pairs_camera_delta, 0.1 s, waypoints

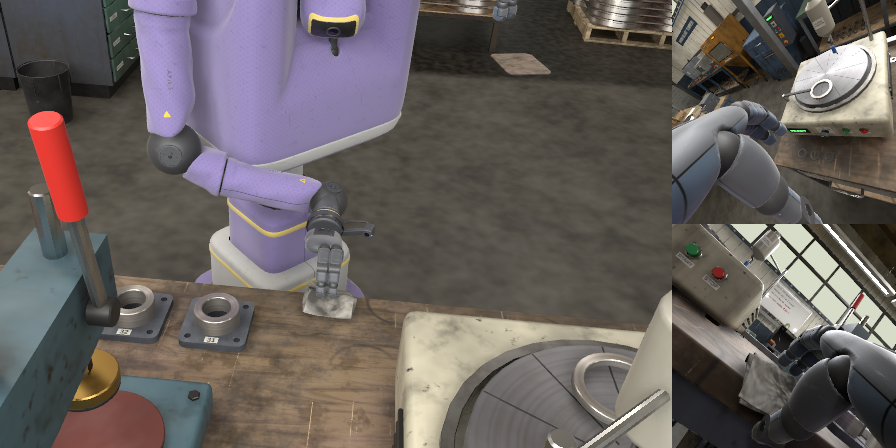R -14 110 1081, -9 98 -20, -2 -21 -98, 63, tips 17 2 106, 26 80 107, 7 80 107. L 181 -297 868, -6 82 57, -65 -47 60, 83, tips 17 11 104, 26 -92 107, 7 -92 107. Camera 718, 6 -82 -57

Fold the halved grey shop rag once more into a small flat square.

R: position x=-2 y=+0 z=-6 rotation rx=-0.1 ry=+0.0 rz=+0.0 grip=-6 thumb thumb_x=+0 thumb_y=+6 thumb_z=+0 index index_x=+0 index_y=-6 index_z=+0 middle middle_x=+0 middle_y=-3 middle_z=+0 | L: position x=+0 y=+0 z=-1 rotation rx=-0.2 ry=+0.0 rz=-0.1
